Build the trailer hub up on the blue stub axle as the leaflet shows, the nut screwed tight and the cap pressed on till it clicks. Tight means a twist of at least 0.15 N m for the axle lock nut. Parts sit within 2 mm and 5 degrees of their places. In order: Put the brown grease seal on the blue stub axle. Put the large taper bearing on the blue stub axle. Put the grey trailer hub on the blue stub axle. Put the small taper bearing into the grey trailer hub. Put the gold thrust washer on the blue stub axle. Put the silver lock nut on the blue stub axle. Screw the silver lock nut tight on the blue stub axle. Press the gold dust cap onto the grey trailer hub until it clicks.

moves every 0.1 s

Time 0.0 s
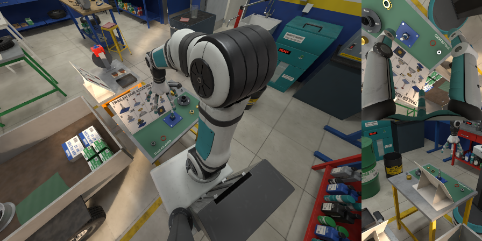C557 R475634373501600500415500447158t500410647i585472647m553573647r447573647l415472647e520528292

R501499500
B502496500
B507486500
B514473500
B520460500
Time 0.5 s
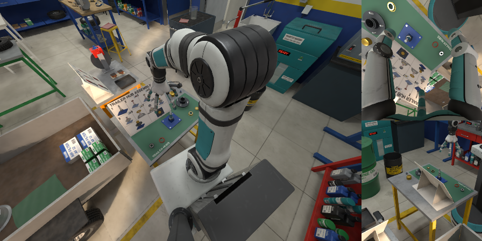C557 R476634374501600500415501447158t500410647i585472647m553573647r447573647l415472647e521528294

B524451500
B526447499
B526447499
B524452500
B520460500
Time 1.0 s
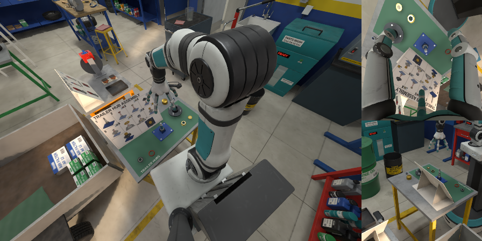C557 R475634373501600500415500447158t500410647i585472647m553573647r447573647l415472647e519528292

R500499497 B515471500
B508484500
hold
hold
hold
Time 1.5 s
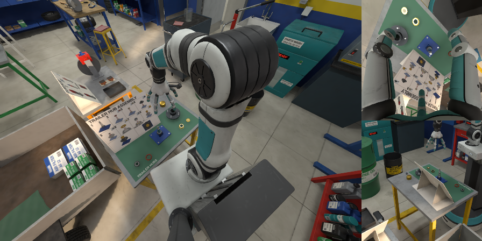C557 R475634373501600500415501447158t500410647i585472647m553573647r447573647l415472647e520528292

hold
hold
hold
hold
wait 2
Ri505498498l495498498
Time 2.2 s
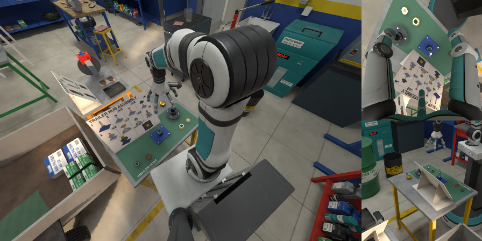C557 R475634373501600500415501447158t500410647i586472647m553573647r447573647l414472647e520528293

Ri514496493l486496493
Ri518494490l482494490
Ri520493486l480494486
Ri516495488l484495488
hold
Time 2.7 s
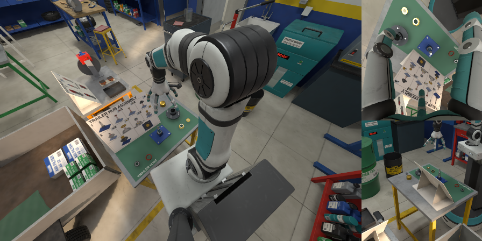C557 R475634373501600500415501447158t500410647i608465634m553573647r447573647l393465634e520528292

hold
hold
R497500493t500502500m499498500r501498500
R493503485500500501500t500505500m497496500r503496500
R488514475t500509500m495493500r505493500
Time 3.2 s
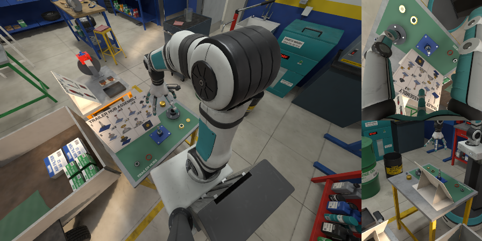C557 R473635370500600500415500447158t500412647i613464629m551571647r449571647l387464629e520528291

R485527470t500510500m494492500r506492500
R483535468t500510500m494491500r506491500
R483538468t500508500m494491500r506491500
R484539468t500506500m494491500r506491500
R485540469t500505500m493491500r507491500
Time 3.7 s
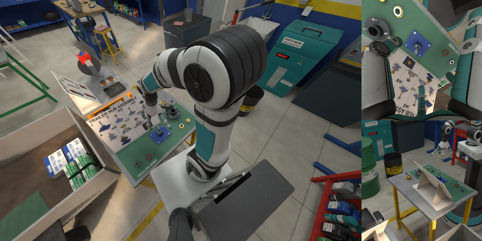C557 R463655352500600500415500447125t500427647i613464629m541556647r459556647l387464629e517529292

R485540470t500505500m493491500r507491500
R485541470t500507500m493491500r507491500
R485541470t500508500m493491500r507491500
R485541471t500508500m493491500r507491500
R486542472t500508500m493491500r507491500
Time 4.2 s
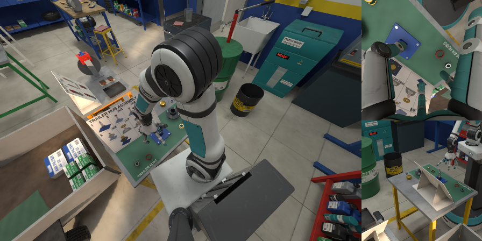C557 R455678336500600500415500447096t500438647i613464629m531543647r469543647l387464629e504532299

R486542472t500508500m493490499r507491499
R486543472t500508500m493490495r507490495
R486543473t500509500m493490491r507490491
R486543474t500510500m497495494r504495494
R487543475t500511497m498497494r503496494
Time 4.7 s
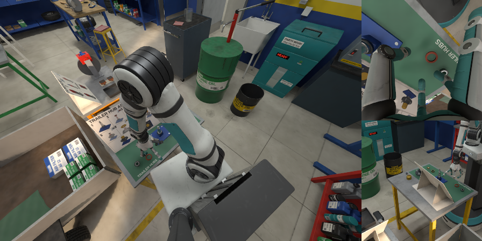C557 R447699323500600500415500447067t500450647i613464629m522530640r478530640l387464629e483542305

R489541478t500511494m498498496r502498496
R492536483t500511490
R495527489t500507497m498498499r501498499
R498518494t500511497i498501502m495492496r505493496l502501502
R499510498t500501498i500500499m500500499r500500499l500500499
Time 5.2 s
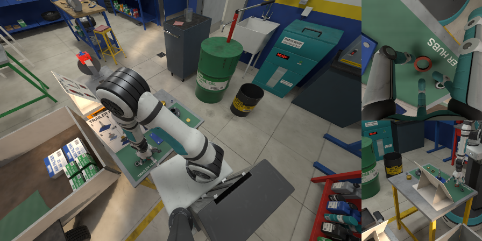C557 R443717315500600500415500447046t500468639i612464630m518525635r482525635l388464630e467555306

R501504499t500502496i500500499m500499499r500499499l500500499
Rt500496499m502503501r498503501
R502500500t500499498m502502501r498502501
Rt500499499i500500501l500500501
Rl499500500
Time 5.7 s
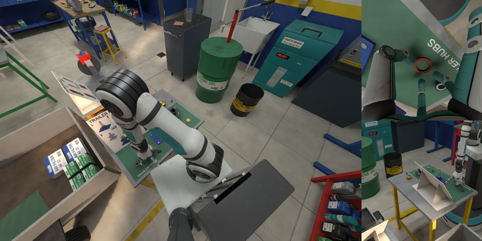C557 R443718315500600500415500447051t500466636i613464629m520527635r480527635l387464629e466556307

Ri500500501
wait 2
Rl499499499
Ri501499499
R502498499
hold
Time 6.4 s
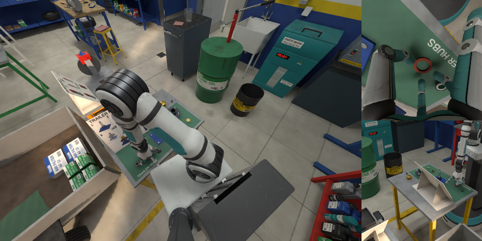C557 R443718315500600500415500447052t500466636i612463630m520527635r480528635l387463629e466556307

hold
hold
R500505498
R499510497
R500511497
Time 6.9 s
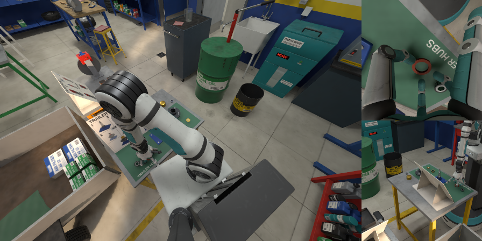C557 R443720315500600500415500447052t500466636i613463629m520527635r480528635l387463629e464557307

R501509499t500502498m499499498r501499498
R501506500t500505497m497496497r503496497
R501504500
R501503500m497496499r503496499
R501502500
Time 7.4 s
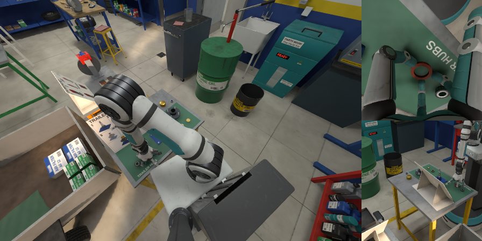C557 R443723314500600500415500447043t500470633i613463629m518524633r482524633l387463629e462561307

Rt500497502m499499500r501499500l501500500
Rt500499501i497501503m499499499r501498499l503501503
Ri495502505l505502504
Rt500501499i494502505m498498499r502498499l506502505
Ri495502505l506502505
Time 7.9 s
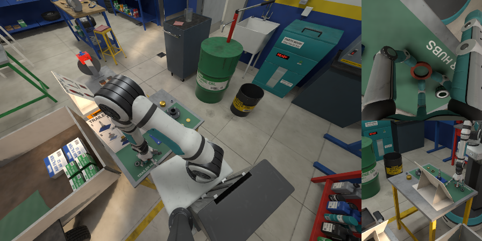C557 R443723314500600500415500447043t500469633i610464632m517523632r483523632l391464632e461561308

Rl506502505
Ri495502504r501498499l506502505
R502498499
R502496499
R502490499
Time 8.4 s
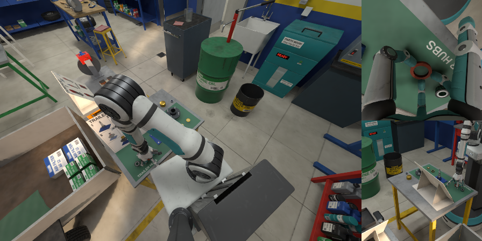C557 R443723314499600500415500447042t500469632i602467638m517522632r483523632l395466636e462560307

R502483501500501500500m499499499
R503473506
R505466513500501500500
R510460522l501500501
R512458530499501500500
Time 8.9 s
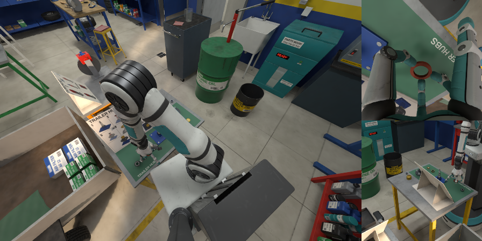C557 R445708320499600500414500448042t500469632i602467638m517522632r483523632l398467638e474548307

R514460535r501498499
R515462539500501499500l498499498
R516465541501501499500
R516468543
R517472545
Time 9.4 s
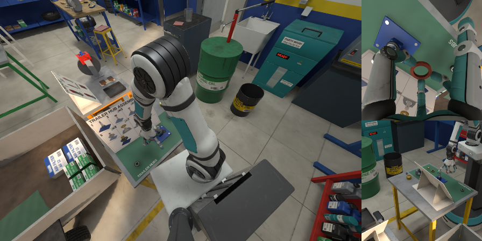C557 R451691338499600500414499450042t500469632i602467638m517522632r483523632l400467639e493538309

R518476545500501500500l496499497
R516483542
R514492535501501499500
R509503523501501499500
R505509511
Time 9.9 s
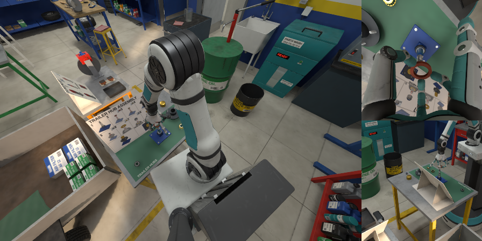C557 R459683360500600500413500451042t500469632i602467638m517522632r483523632l399467639e499538314

R503508504
R502504501m500498499
hold
hold
hold
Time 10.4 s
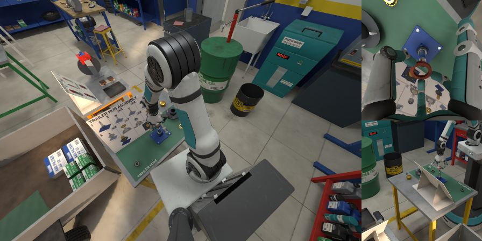C557 R460685361500600500413500451042t500469632i602467638m517521632r483522632l399467639e498539316

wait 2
R501501498
R501504497
R501511497
R501518499
R501525499
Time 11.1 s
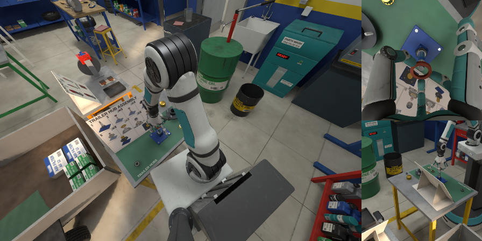C557 R459690360500600500413500451042t500469632i602467638m517521632r483522632l399467639e495541318

R501528500
R502528499
R502525499
R502521500
R501518500t500502499m499499500r500498499
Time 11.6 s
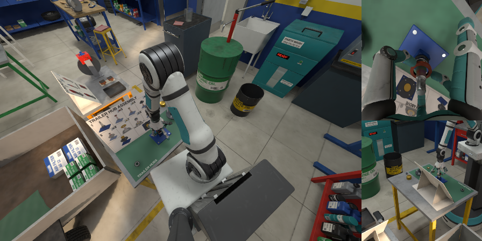C557 R459703360500600500413500451042t500469632i602467638m517521632r483522632l399467639e488549327

R501515500
R501513499
R501509499
R501506500
hold
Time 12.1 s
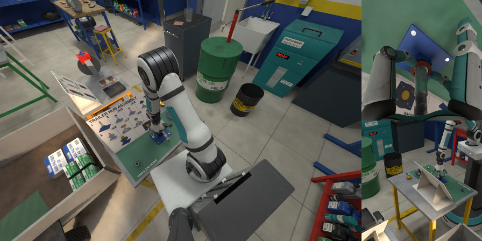C557 R459711360500600500413500451041t500470632i602467638m517521632r482522632l399467639e485554330

Rm498499499r503499500
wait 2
Rt500501500m499499500r501499500l498500499
Rt500501500m501500500r499500500l499500500
Rt500499501
Rm501501500r499501500
Rt500498502m501501500r499501500
Rt500498503m501502500r498502500
Rt500493507m503504502r497504503
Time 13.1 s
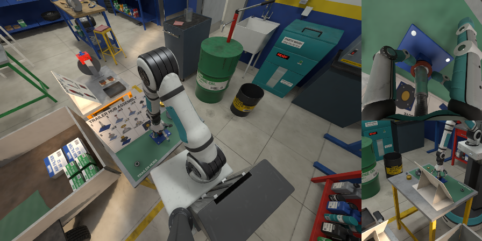C557 R459711360500600500413500451045t500467635i602467638m518523632r481523632l399467640e485554330

Rt500498503m502503502
Ri504499497m503505504r498504504l495498496
Rt500502498i507497494r499503503l491497493
Ri508497493m501503503l492497494
Rt500500499i507498494l496499496
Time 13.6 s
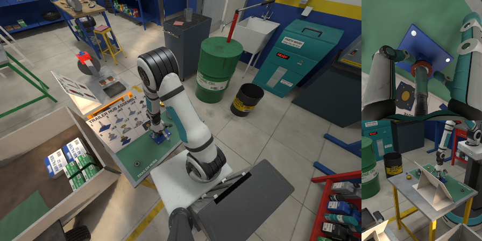C557 R459711360500600500413500451054t500466636i608465633m522529637r479528637l393465635e485554330

Rt500499500i505499496l496499496
Ri503499497r500501500l495498495
R501496499t500498501l494498495
R502489499
R502485499i504499496
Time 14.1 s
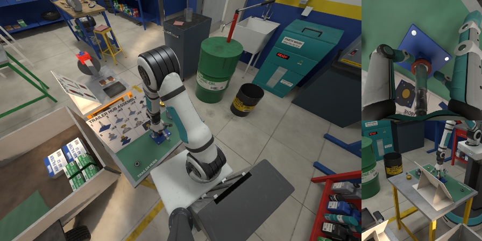C557 R459709360500600500413500451056t500464637i609465633m522529637r479529637l387463629e486553329

R502484500i504499496
R501487500
R501492500i504499496
R501496499i504499496
R501498500
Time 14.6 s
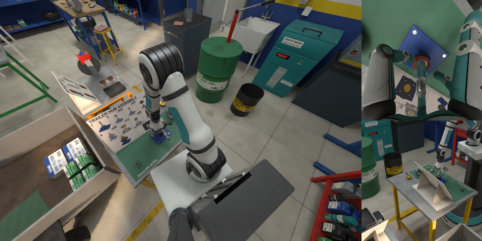C557 R459704360500600500413500451056t500464637i610465632m522529637r479529637l387463629e488549326

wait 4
Rt500498502i502499498m501502502r499502502l502501502
Rt500485508i496501503m508511508r492512508l508503506
Rt500466512i486504510m519527512r480527512l517506513
Rt500455508i479507512m527537507r472537508l523507514
Rt500462501i482506509m521529502r479529502l520506511
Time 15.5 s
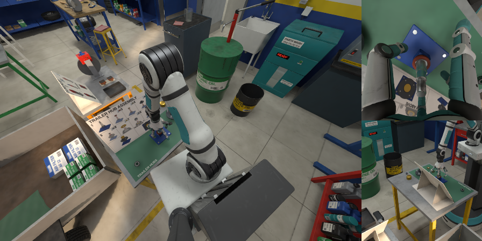C557 R459704360500600500413500451116t500433649i597469642m538553649r462553649l401468640e488549326

Rm515520497r485520497
Rt500490498
Rt500497499
Rt500499500r499502500
Rm500501500
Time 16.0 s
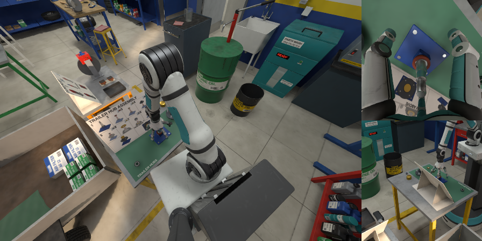C557 R459704360500600500413500451158t500410647i585472646m553572647r447572646l414472646e488549326

R501494500500501500500t500508500i496501500m497497500r503496500l505502500
R501486499t500512500i493502500m495494500r505493500l508503500
R501475499500501500500t500511500i490503500m494492500r506491500l510503500
R502465499500501500500t500509500i490503500m494492500r506492500l510503500
R504458501500502500500t500506500i490503500m494491500r506492500l510503500
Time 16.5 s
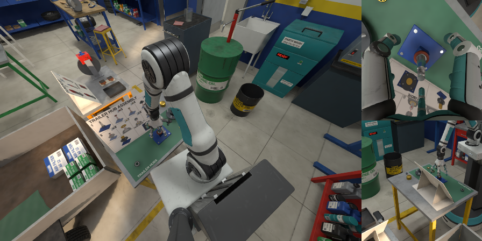C557 R459694360500600500412500453140t500423647i575476647m546564647r454564647l425475646e493543320

R509457503t500505500i490503500m494491500r506491500l510504500
R519467508500501500500t500504500i489504500m493491500r507491500l511504500
R532483514499501500500t500505500i489504500m493491500r507491500l511504500
R541499518499502500500t500506500i489504500m493491500r507491500l511503500
R543508520t500507500i489504500m493491500r507491500l511503500
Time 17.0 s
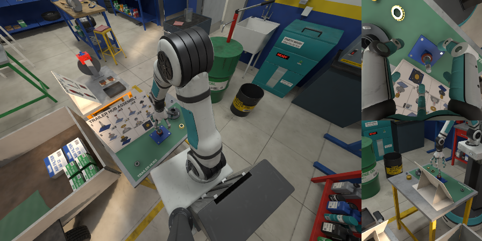C557 R471681366500600500411499455113t500432647i560481647m537551647r463551647l441481646e505537315

R542514519t500508500i489503500m493490500r507491500l511503500
R541518517501501499500t500508500i489503500m493490500r507490500l511504500
R539523516501502499500t500509500i488503500m493490500r507490500l511504500
R537526516t500509500i489504500m493490500r507490500l511504500
R534530515500501500500t500509500i489504500m493490500r507490500l511504500
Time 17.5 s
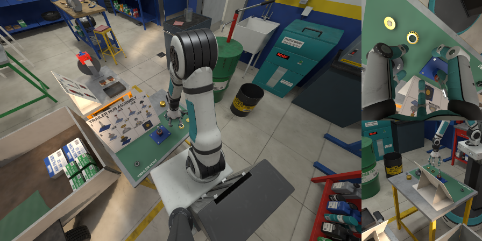C557 R492692375500600500410500457082t500444647i543486647m527537647r473537647l456486646e510541327

R530533513500502500500t500510500i494502500m497495500r503495500l510503500
R524535510t500511500i495502500m497495500r503495500l504501500
R516533506501501499500t500511500i496501500m498497500r502497500l504501500
R510527503501501499500t500511500
R505519501501502500500t500503498i494502498m496495498r504495498l507502498
